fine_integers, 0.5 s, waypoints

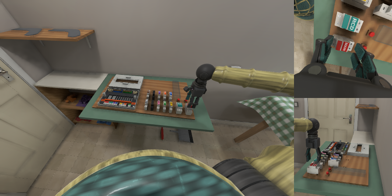R 506 -405 124, 1 1 -100, 94 -34 0, 60. Base. Head -12 46. Camera 128 -18 627, 68 -14 -72, -21 -98 0
50572,-40472,12355,-25755,-17983,-131,6035,0,0,0,-2089,8023

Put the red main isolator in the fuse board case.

49889,-41733,12096,-25796,-17990,81,6035,2,0,-2,-2086,8021
